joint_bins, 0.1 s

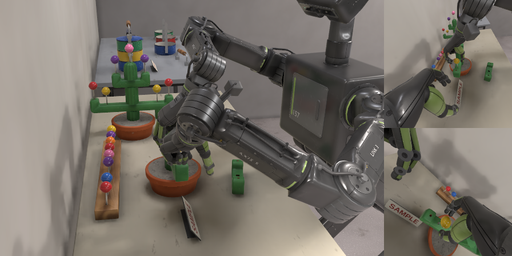R joints 115 13 -100 96 83 -89 88, 478 -4 179, -14 -9 -99, 98 -15 -12, 43, tips 15 17 125, 24 76 126, 7 75 125, -10 40 65, -22 40 58. L joints 79 39 -46 74 110 -99 -17, 490 179 221, -37 -17 -91, -40 92 -1, 58, tips 15 -10 125, 24 -84 126, 6 -83 125, -10 -40 66, -21 -40 59. Torso joints 285. Base. Camera 754 917 640, -30 -87 -40, -95 32 0

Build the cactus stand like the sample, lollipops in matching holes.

129 128 129 127 129 127 127 111 128 128 128 128 128 128 128 128 128 128 128 128 128 128 128 128 128 128 128 128 128 128 154 128 128 128 128 128 128 128 128 128 128 128 128 128 128 128 128 128 128 128
